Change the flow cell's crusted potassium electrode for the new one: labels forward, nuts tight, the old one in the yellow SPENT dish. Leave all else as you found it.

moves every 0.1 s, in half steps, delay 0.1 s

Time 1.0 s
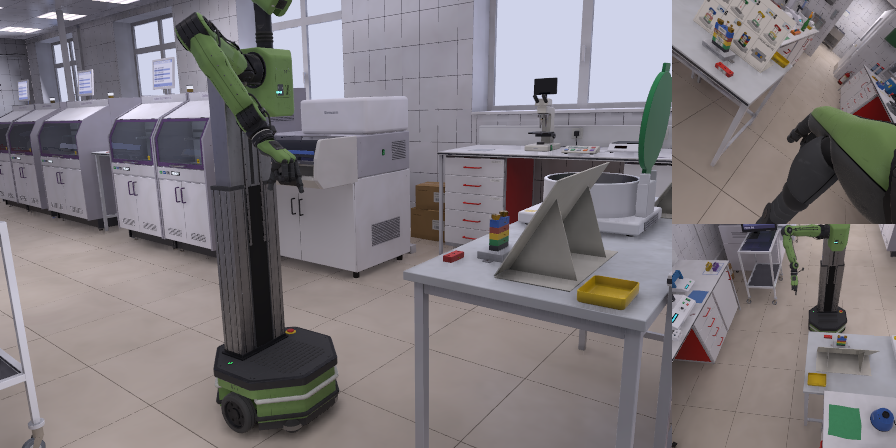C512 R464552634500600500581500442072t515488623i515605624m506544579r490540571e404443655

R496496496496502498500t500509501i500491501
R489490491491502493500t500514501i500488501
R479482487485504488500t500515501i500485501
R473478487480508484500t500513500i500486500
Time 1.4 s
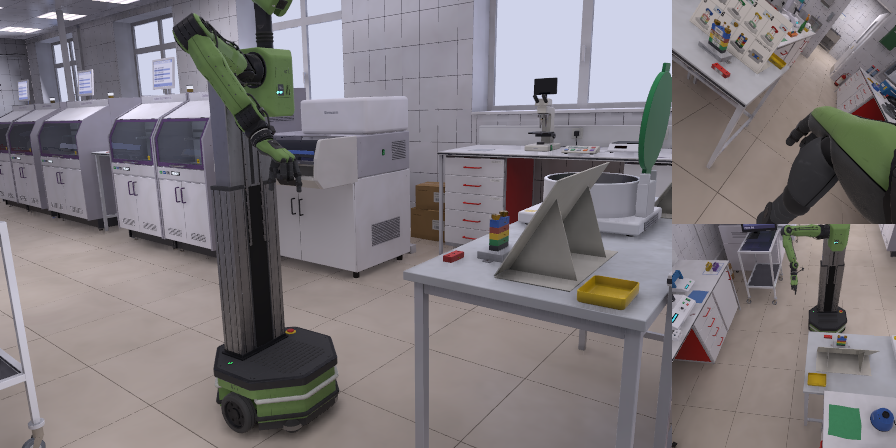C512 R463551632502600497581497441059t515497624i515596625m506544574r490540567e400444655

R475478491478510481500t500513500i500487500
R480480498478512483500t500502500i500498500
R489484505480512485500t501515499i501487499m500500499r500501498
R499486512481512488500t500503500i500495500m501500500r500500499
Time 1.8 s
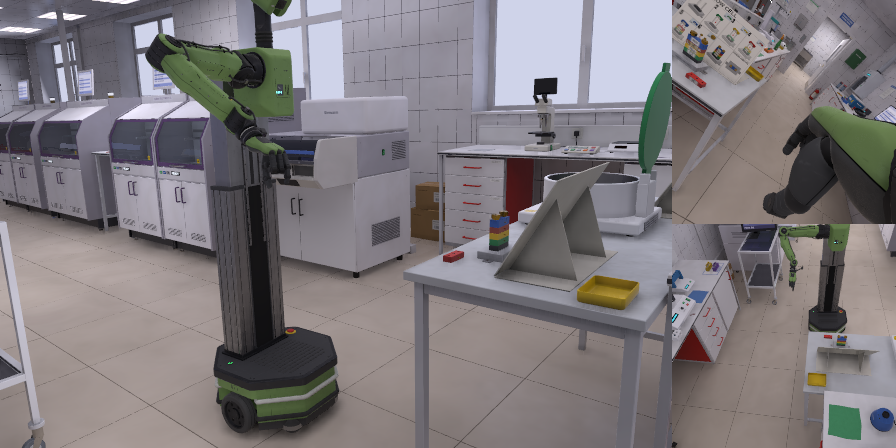C512 R458546630515597479574475437037t515511624i515582625m506544574r490540566e373463662

R508488519483512488500t499503500m500500501
R515488524485512488500t500508499i500492499m500500499
R523488529489510491500t501523495i502477494m500500497r500501498
R530486534491508491500t500504500i500497500m500500499r500501500
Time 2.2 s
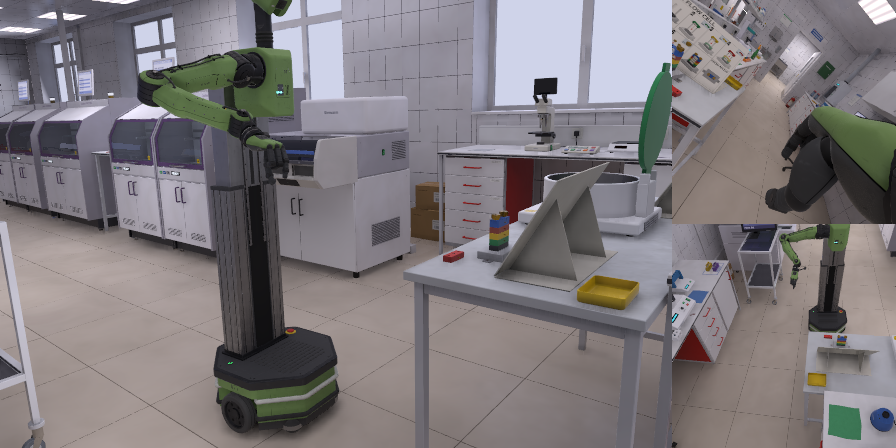C512 R460544633520593468566463435026t515518624i516574625m506544574r490540565e364482671

R540482539493508491500t500491501i499511502m500500502r500500501
R547480544495506491500t499486502m500500502
R555474547497504492500
R558468551499500492500
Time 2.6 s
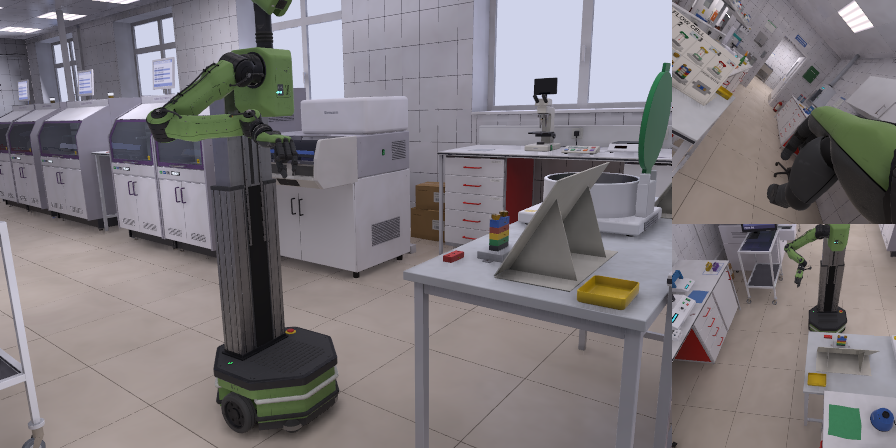C512 R469539642524590462559456433026t515518624i515575625m506544574r490540566e370517687

R562462556501498492500i500501500
R563456560501496494500
R558458555501494494500
R545466544501492494500
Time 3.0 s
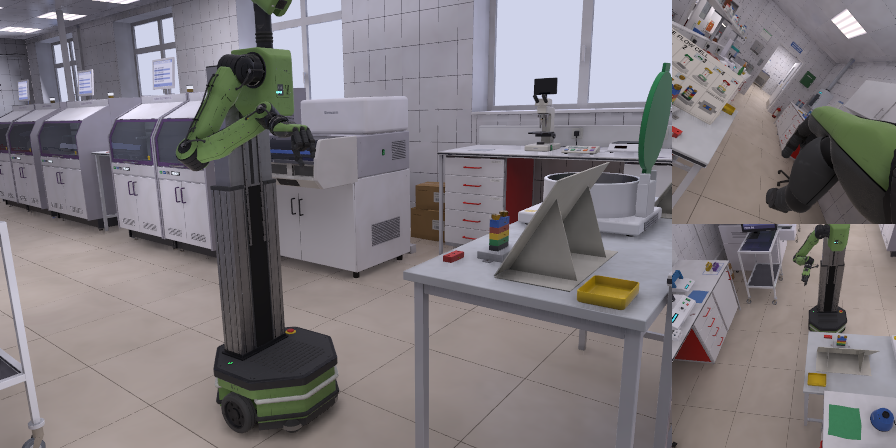C512 R482531654529588463558453434028t515517624i515576625m506544574r490540566e391537700

R527478527
hold
hold
hold
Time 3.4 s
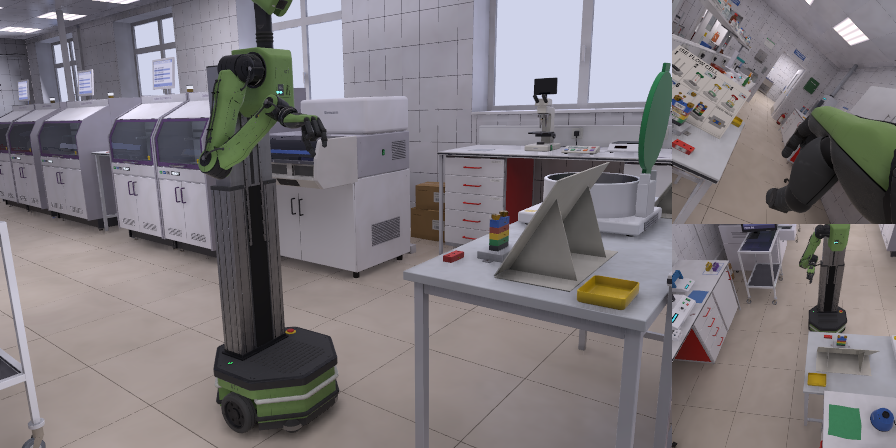C512 R487527659532588464559452435028t515517624i515576625m506544574r490540566e398540704

hold
hold
R500510500e500510500
R500524500e500524500
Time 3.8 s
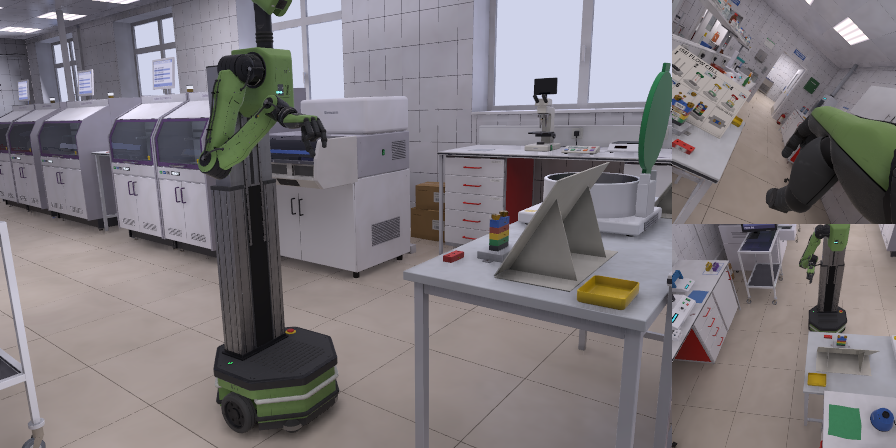C512 R487527659532588464559452435028t515517624i515576625m506544574r490540566e398540704

R500540500e500538502
R500552500e496544504
R502558502e493546505
R502550502e498546504
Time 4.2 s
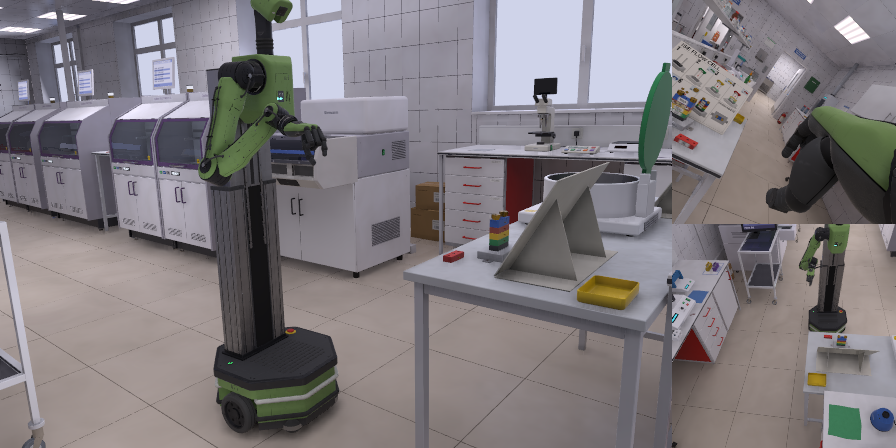C512 R486536658532588465559452435028t515517624i515576625m506544574r490540566e397550704

R502546502e500546502
R500546500e500544500
R500546500e500546500
R500540502e504546498
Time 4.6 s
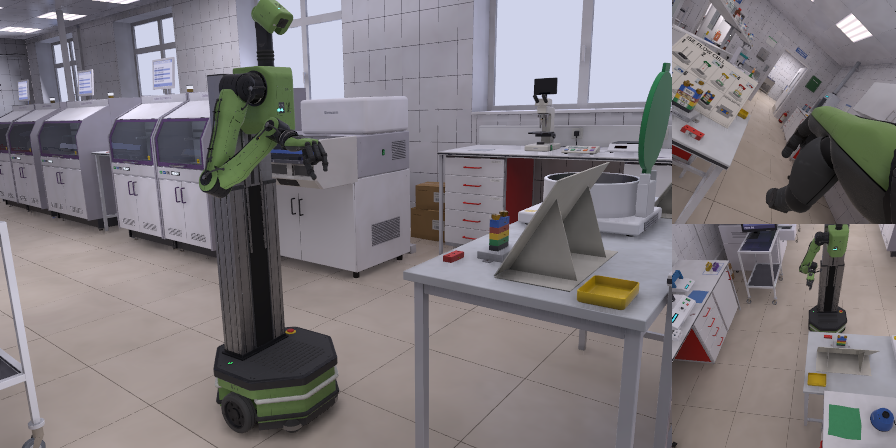C512 R487546659532588465559452435028t515517624i515576625m506544574r490540566e397557704

R502528502e508542497
hold
hold
R500500500
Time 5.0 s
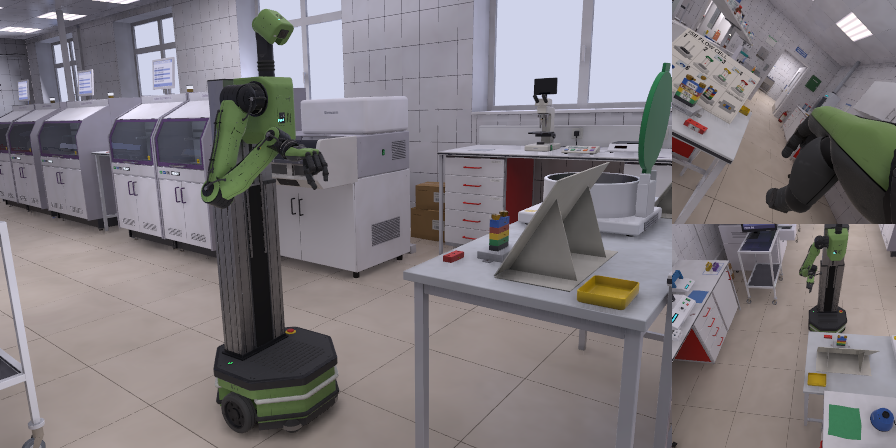C512 R487551659532588464559452435028t515517624i515576625m506544574r490540566e398565704

hold
hold
hold
B507500509
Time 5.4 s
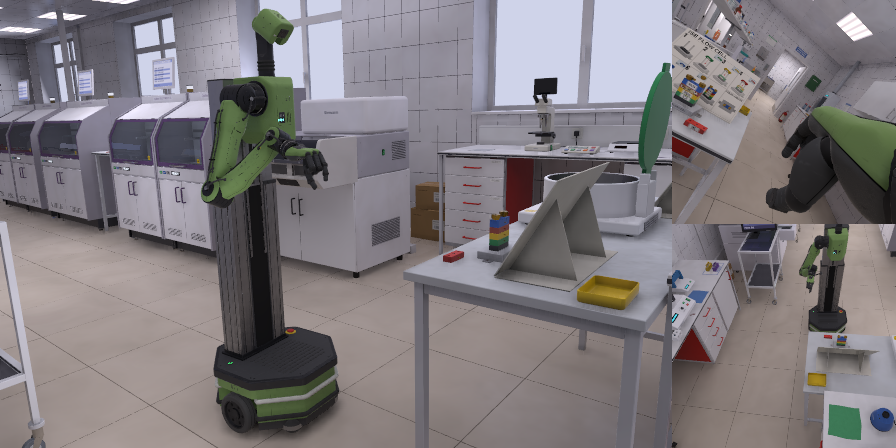C512 R487552659532588465559452435028t515517624i515576625m506544574r490540566e398565704

B520500524
R506502499 B534501542
B545502556
R510504497 B552503564
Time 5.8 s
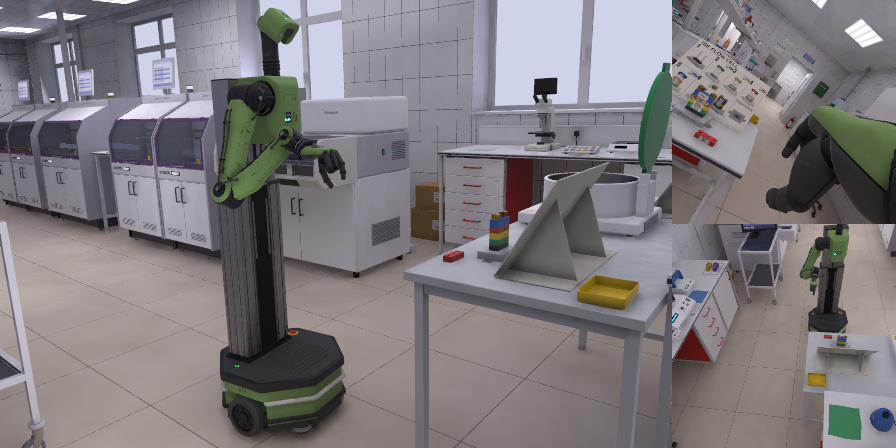C512 R510551659536588468566452442028t515517624i515576625m506544574r490540566e417565695

R506502503500500500500 B554503565
B549503559
R498498502 B539502548
B526501531
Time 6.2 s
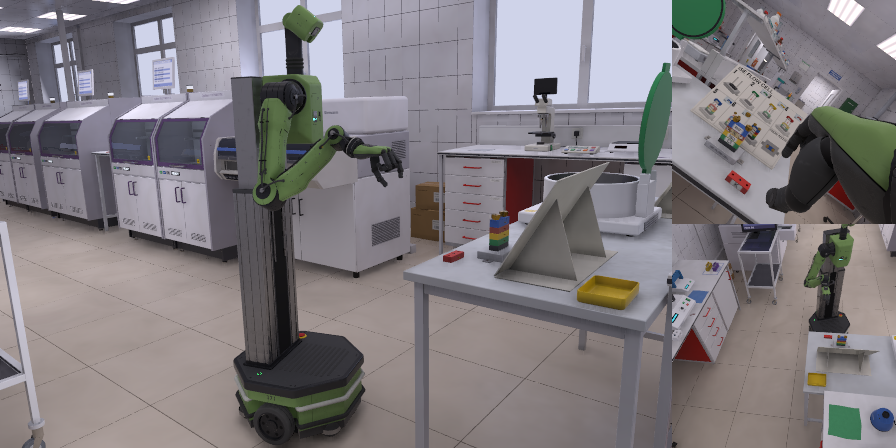C512 R549552665541588475575452454028t515517624i515576625m506544574r490540566e450565684

B513501513
R490496501 B511500501
B521500496
B537500496
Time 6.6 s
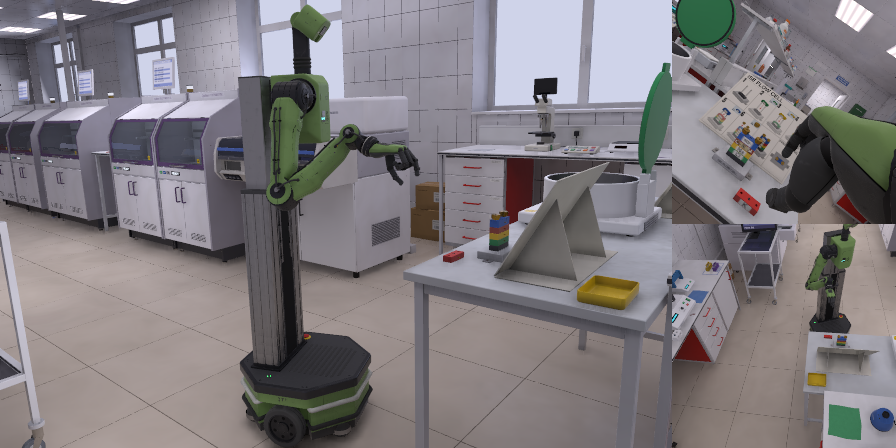C512 R554551666542587476576451456028t515517624i515576625m506544574r490540566e456565682

B550500496
B556500495
B556500494
B549500495
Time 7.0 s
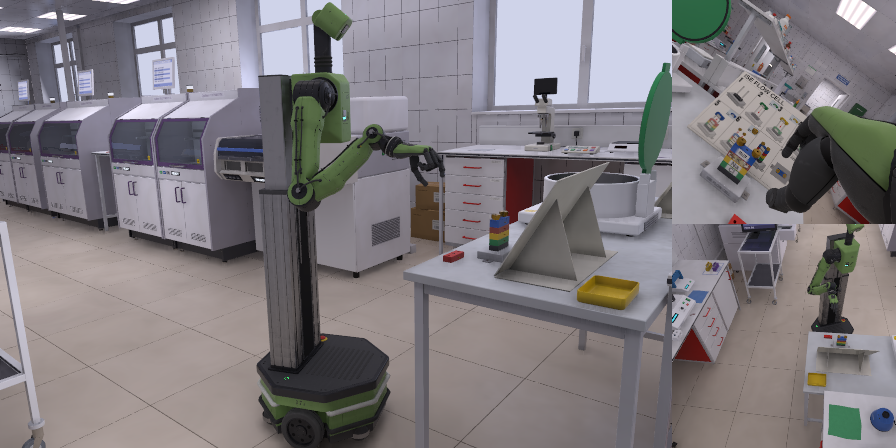C512 R575552658541588476575452455028t515517624i515576625m506544574r490540566e473565676

B538500496
B524500498
hold
hold
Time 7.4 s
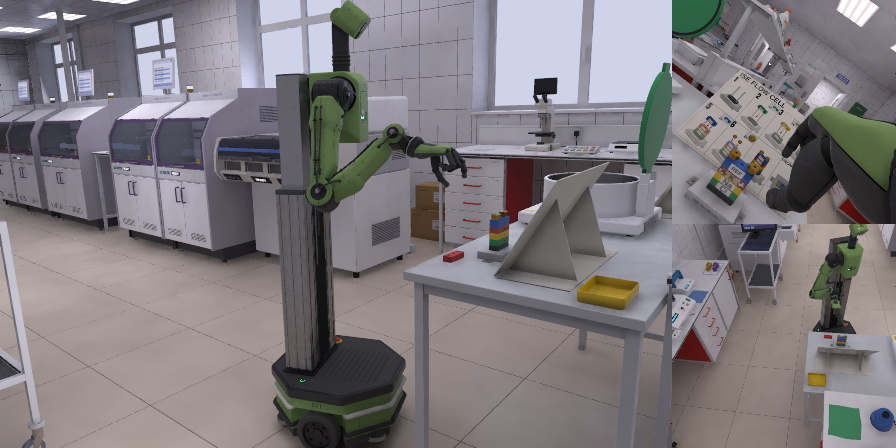C512 R587552652541588475575452454028t515517624i515576625m506544574r490540566e488565671

hold
hold
hold
hold
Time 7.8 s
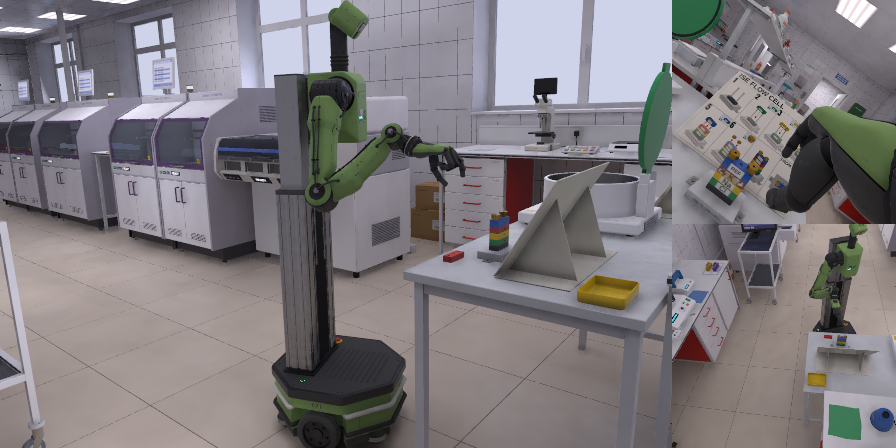C512 R586552652541588475575452454028t515517624i515576625m506544574r490540566e488565671

hold
hold
R525504497503504508500
R552510490508506517500
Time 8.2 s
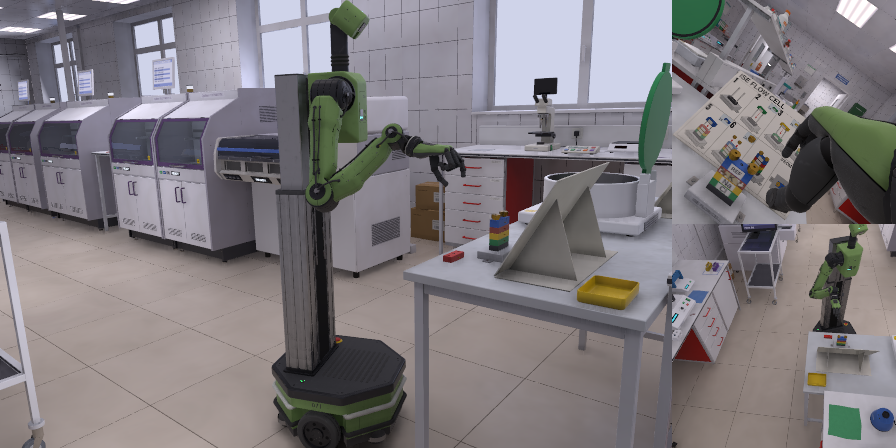C512 R587552652539589475575454453028t515517624i515576625m506544574r490540566e492566672

R576514489513504524500
R582514488517502528500
R584514488519502528500
R582514486519500528500
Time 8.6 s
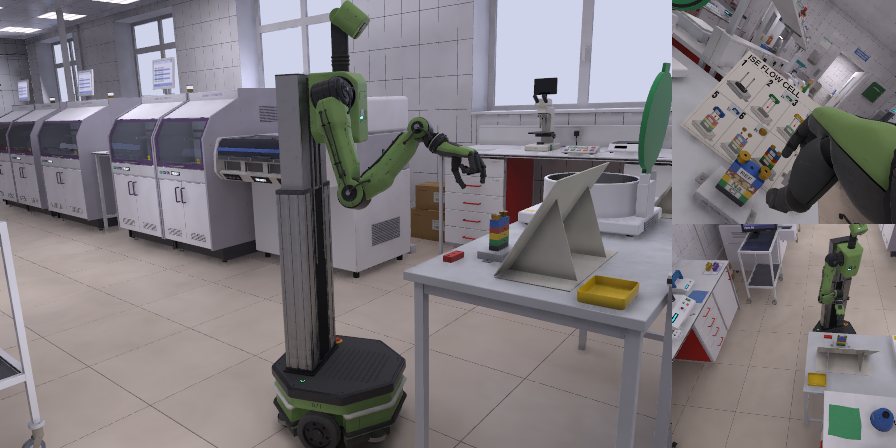C512 R601555650523596484580472448028t515517624i515576625m506544574r490540566e513566677

R582518486519500528500
R576520487517500524500
R556524490509500509500
R531530494501500492500
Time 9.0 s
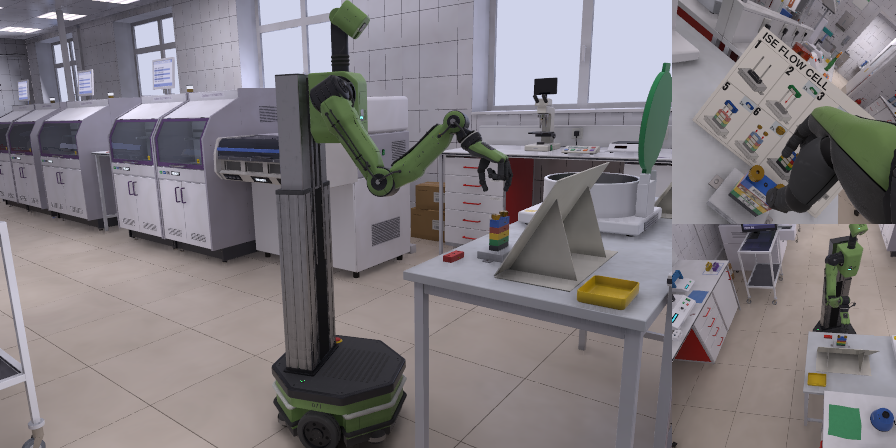C512 R619560648504600497584495446028t515517624i515576625m506544574r490540566e538556678

R510534497493498477500
R500536500488498468500
R498538502488496466500
R496540502488496466500
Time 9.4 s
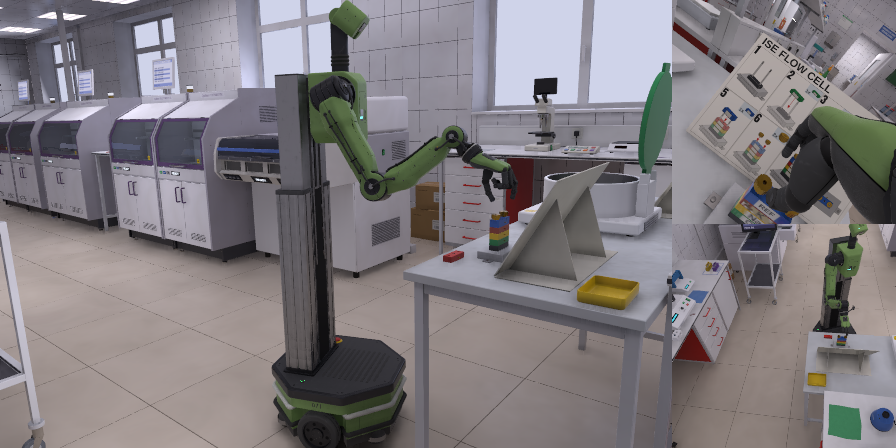C512 R621568647523597491582475448028t515517624i515576625m506544574r490540566e527563682

R496542502488496468500
R494542501491496471500
R496542502494496481500
R498540502
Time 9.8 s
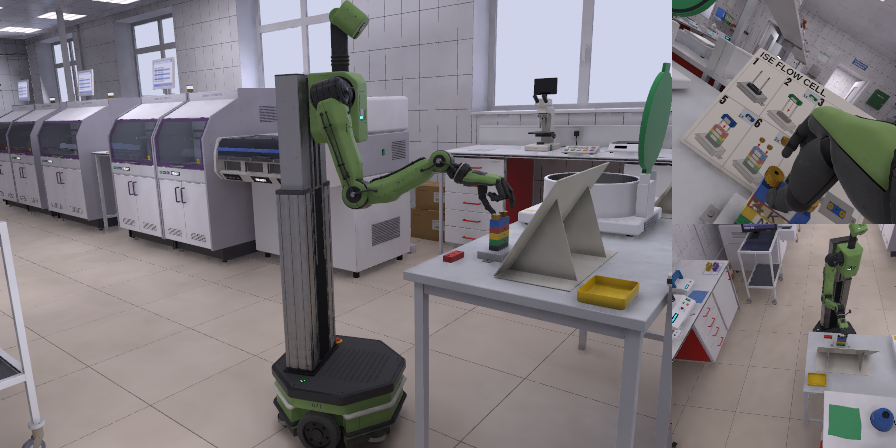C512 R620576647542590485577456453028t515517624i515576625m506544574r490540566e514568685

R500526502
hold
hold
hold
R493498509
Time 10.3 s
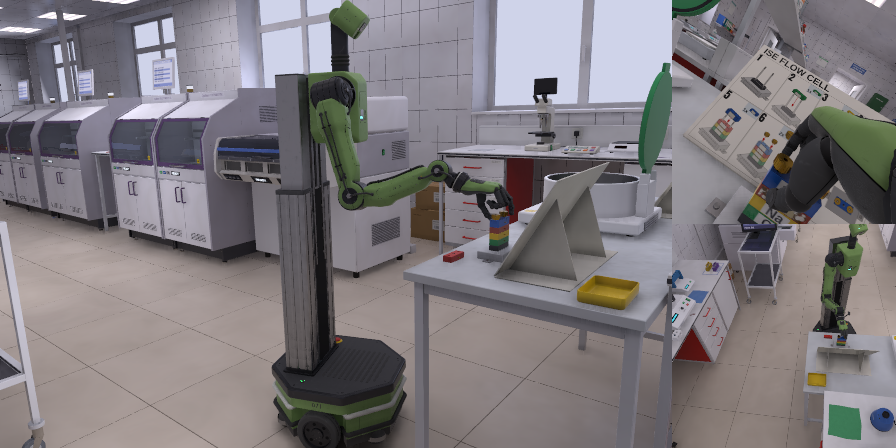C512 R620580648543589485577456453028t515517624i515576625m506544574r490540566e513568685

R486500518502498500500
R491502527
R496500532502496498500
R488498537500496498500i500494500
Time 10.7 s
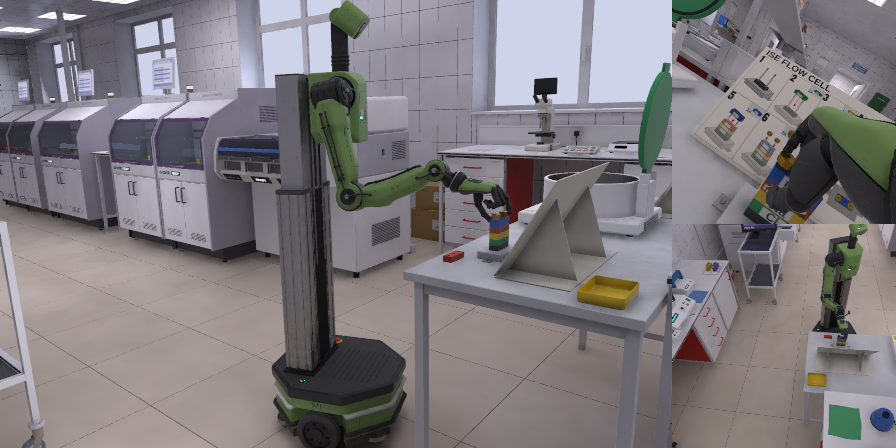C512 R619580651543589487577456454031t515517624i515582626m506544574r490540566e511569687

R472500535500496498500i500492500
R460500513500500500500i500494499
R461500485500504502500i500498500
R480500461498506502500i500501500
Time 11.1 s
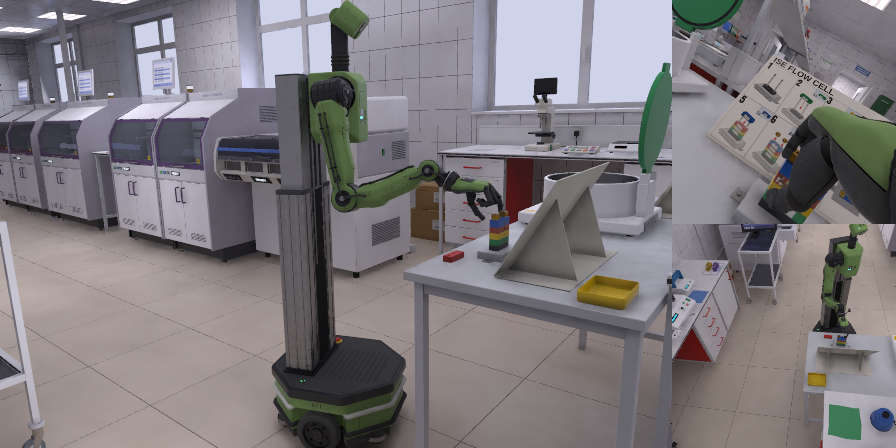C512 R614579656544589488578456455027t515517624i515575625m506544574r490540566e506571691

R502502452498506502500i500502500
R523500462
R537498480
R534498502i500502500
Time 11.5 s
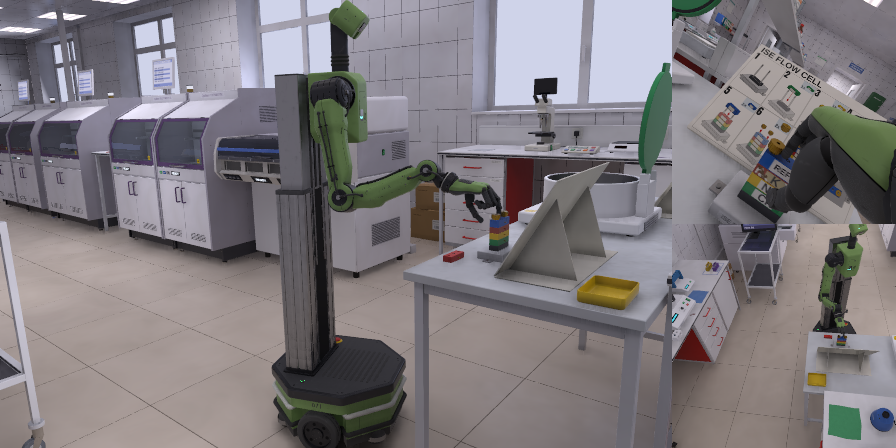C512 R614580648542589485576456452027t515517624i515574625m506544574r490540566e508569685

R528498521500496498500
R518498534502494498500i501502501
R507498539502494498500
R489498539i502494500
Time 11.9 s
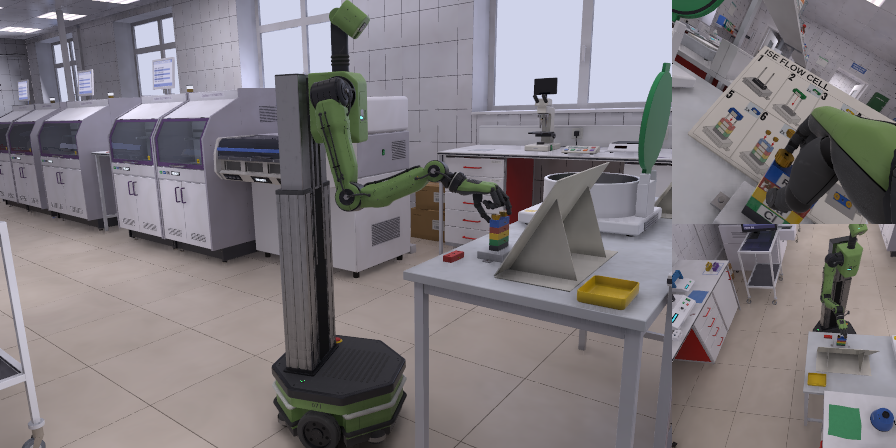C512 R619580651543589487577456454031t515517624i514583626m506544574r490540566e511570688

R472500535500496500500i502492500
R462500514i501493499
R461500487498504500500i500498500
R478500463498506502500i499501500
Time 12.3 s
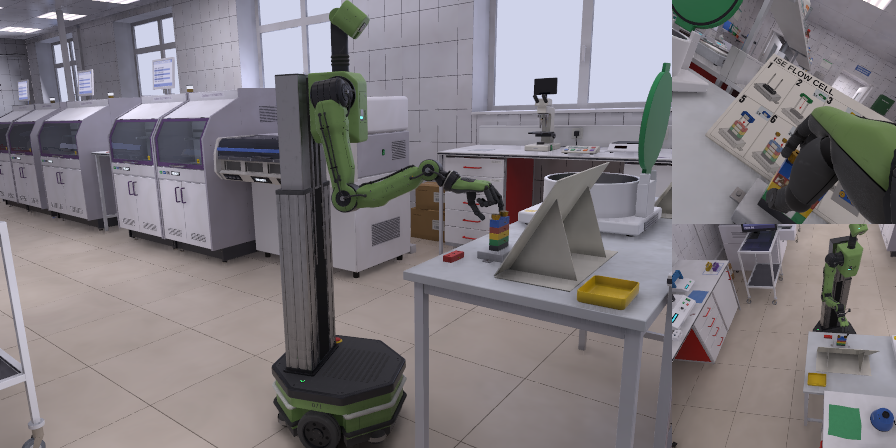C512 R614579656544589488578456455028t515517624i516575625m506544574r490540566e506571691

R501502454498506502500
R525500463500504502500
R537500478
R541498495i500503500
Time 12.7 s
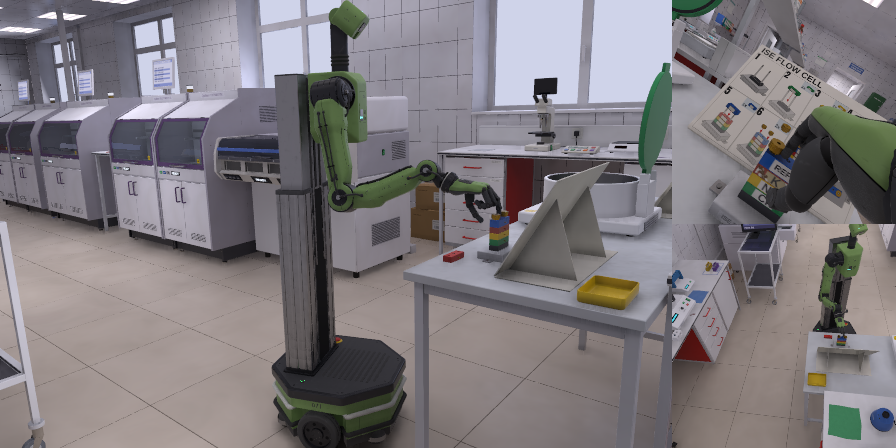C512 R614580648542590485576456452026t515517624i515573625m506544574r490540566e508569684

R538498504500498498500i500504500
R523498507i501503500
Ri501500500
R500500500i500499500
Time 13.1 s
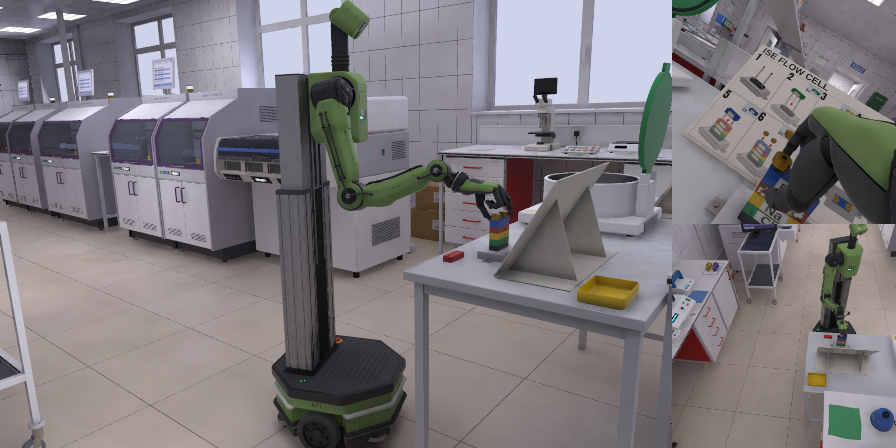C512 R620579648543589486576456453029t515517624i515577625m506544574r490540566e512568685

hold
R502500504
R497500522500496500500
R489500539502494498500
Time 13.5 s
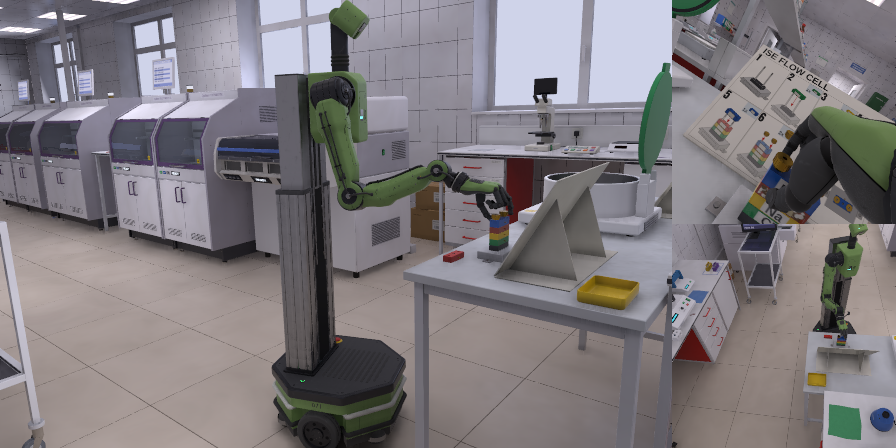C512 R620579648543589486576456453028t515517624i515576625m506544574r490540566e513569686

R479500542
R470500531
R465500508i500493500
R468500484498504502500
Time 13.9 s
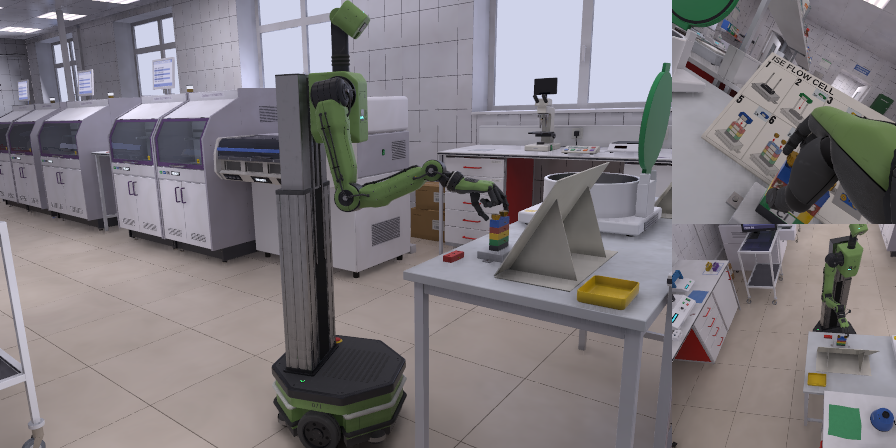C512 R617580655544589488578456455030t515517624i515580625m506544574r490540566e509570690

R480500465498506502500
R497502457498506502500
R516500466i499503500
R531500477i499508500
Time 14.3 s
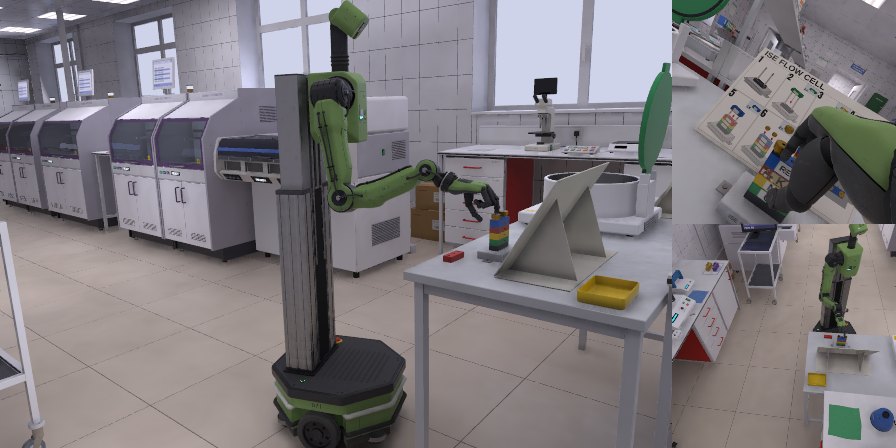C512 R612580650543589485577456453025t515517624i516569625m506544574r490540566e505570686

R534500498i499510501
R530500518502496498500i500511501
R522498533i501507501
R511496540502494498500
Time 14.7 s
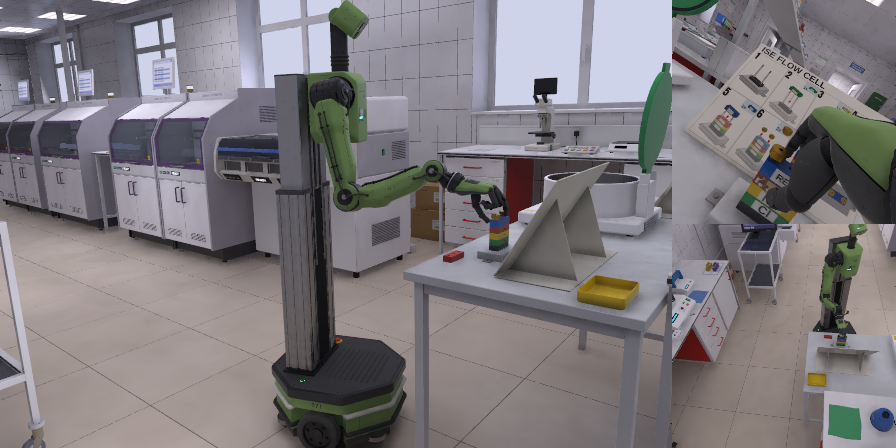C512 R617580648543589486576456453030t515517624i513580625m506544574r490540566e510569686

R492496535i502496500
R473500527i501494500
R467502504i500494499
R470500484498504502500i500494499
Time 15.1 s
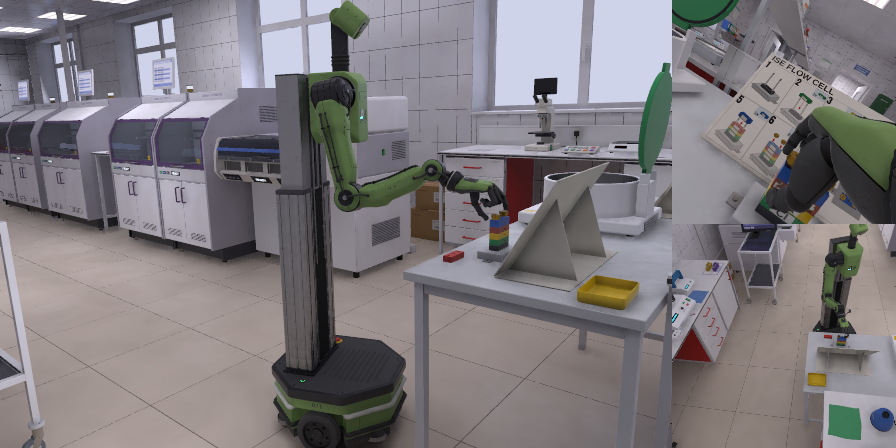C512 R616579655544589488578456455031t515517624i516581626m506544574r490540566e509570690

R482500466498506502500
R495502457498506502500
R514500463500504502500i498503501
R531498475i498507501
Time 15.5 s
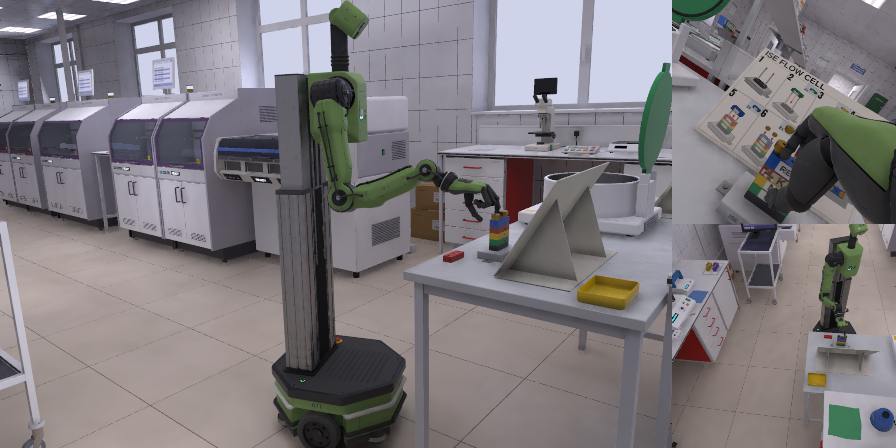C512 R612580649542589485577456453025t515517624i516569624m506544574r490540566e506570685

R536500498500500500500i498509502
R530500518500496498500i499509501
R520498533502494498500i501505501
R510496537502494498500i502499500
